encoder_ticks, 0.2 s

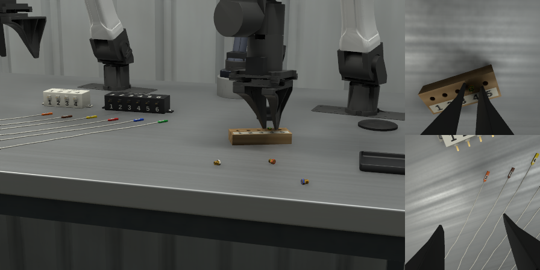R joints 0 23 75 80 89 -2, 398 -297 127, 3 2 -100, -5 100 2, 75. L joints 18 16 106 54 93 18, 351 199 31, 8 2 -100, 0 100 2, 18. Camera 1265 497 261, -88 -41 -26, -42 91 1
2050,2310,2902,2960,3059,2020,75,2254,2234,3254,2661,3102,2255,18

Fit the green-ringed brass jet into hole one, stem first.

2050,2310,2902,2960,3059,2020,75,2255,2234,3254,2661,3104,2255,16
